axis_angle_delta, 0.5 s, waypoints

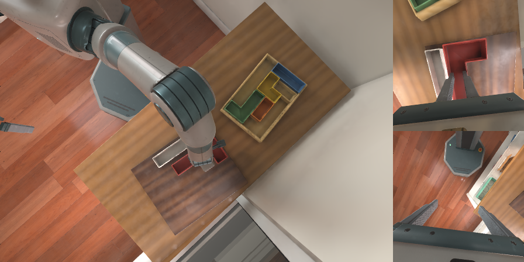R 442 -13 295, 0 0 -100, 0 100 0, 128. L 284 645 103, 0 0 -100, 53 85 0, 27. Base. Camera 282 621 1128, -8 -2 -100, -40 92 1

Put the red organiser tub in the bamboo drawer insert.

right position: 0.0 0.0 0.0; rotation: 0.69 -0.72 -0.09 0.1
left position: -4.9 4.4 1.4; rotation: -0.01 0.00 -1.00 29.5; gripper: 3.0
base: 0.0 0.0 0.0
